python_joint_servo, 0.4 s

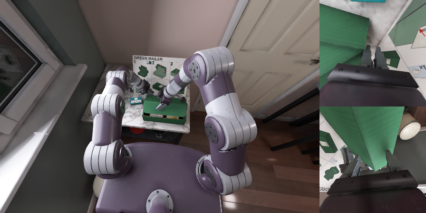R joints -23 36 15 103 -120 -25 57, 428 59 980, 4 42 -91, -100 0 -5, 72. L joints 8 72 20 47 -134 -53 54, 581 135 853, 6 -57 -82, 100 9 1, 16. Torso joints 790. Base. Camera 10 9 1649, 50 6 -86, 12 -99 0
right.servo_j([-0.409, 0.630, 0.268, 1.794, -2.088, -0.434, 1.000])
right.gripper.move(0.072)
left.servo_j([0.141, 1.262, 0.349, 0.820, -2.341, -0.916, 0.943])
left.gripper.move(0.016)
torso.move(0.790)
base.move(0.000, 0.000, 0.000)

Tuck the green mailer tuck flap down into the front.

right.servo_j([-0.428, 0.569, 0.477, 1.715, -1.742, -0.333, 0.635])
right.gripper.move(0.065)
left.servo_j([0.142, 1.261, 0.350, 0.821, -2.340, -0.918, 0.942])
